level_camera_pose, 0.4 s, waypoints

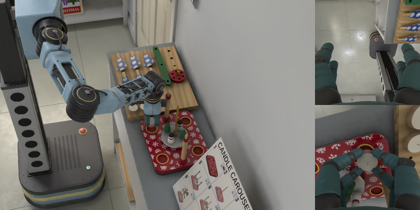R 27 1400 1118, -1 100 1, -5 -2 100, 14, tips 19 -15 130, 19 15 130, -19 15 130, -19 -16 130. L -112 1155 1722, 0 100 0, 23 0 -97, 112, tips 19 66 131, 19 -66 131, -19 -66 131, -19 66 131. Base. Camera 1475, 3 76 65, 100 -4 0
R507850530499600501495498600014t500500500i500500500m500500500r500500500 L472789681500600500523500403112t500500500i500500500m500500500r500500500 B500500500

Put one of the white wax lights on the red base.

R507854529500600501497499600001t500504499i500492497m500492497r500508497
